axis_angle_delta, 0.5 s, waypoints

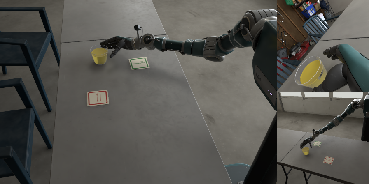R 558 -616 57, 89 30 -34, 32 -95 1, 96, tips 15 -12 123, 21 106 124, 4 106 125, -13 107 122, -28 104 102. Camera 590 599 871, -12 -73 -68, -99 16 0

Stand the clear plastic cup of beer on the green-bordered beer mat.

position: 3.6 1.2 -0.6; rotation: 0.17 0.05 -0.98 0.5; thumb: 0.0 0.0 0.0; index: 0.0 -0.1 0.0; middle: 0.0 0.0 0.0; ring: 0.0 -0.1 0.0; little: 0.0 0.1 0.1
